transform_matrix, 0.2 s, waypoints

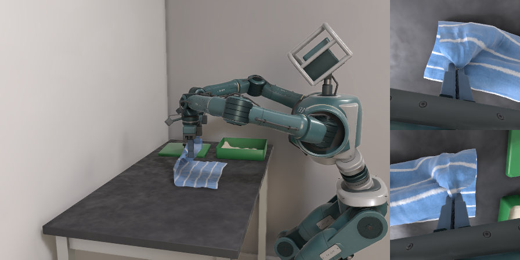R 570 -64 898, 1 0 -100, 18 -98 0, 2. L 530 168 897, 0 0 -100, 18 -98 0, 2. Base. Camera 95 1590 1300, 28 -94 -20, -96 -28 -1
right matrix: 0.984 0.175 0.005 0.570 0.175 -0.985 0.003 -0.064 0.006 -0.002 -1.000 0.898; gripper: 0.002
left matrix: 0.984 0.177 0.000 0.530 0.177 -0.984 0.001 0.168 0.000 -0.001 -1.000 0.897; gripper: 0.002
base: 0.000 0.000 0.000

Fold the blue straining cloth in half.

right matrix: 0.985 0.174 0.007 0.535 0.174 -0.985 0.004 -0.070 0.008 -0.003 -1.000 0.900; gripper: 0.005
left matrix: 0.984 0.176 -0.001 0.496 0.176 -0.984 -0.001 0.162 -0.001 0.000 -1.000 0.900; gripper: 0.000
